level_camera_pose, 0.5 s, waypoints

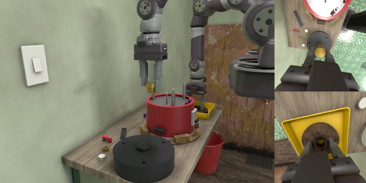R 299 369 1064, 0 100 -1, -86 1 51, 60. L 40 145 668, 0 100 0, 87 0 -50, 36. Base. Camera 402, -1 25 97, 100 3 0
R575592516500600499414501551060 L510536417500600500587500450036 B500500500

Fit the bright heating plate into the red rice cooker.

R565583522500600499442501582060 L510536417500600500587500450000
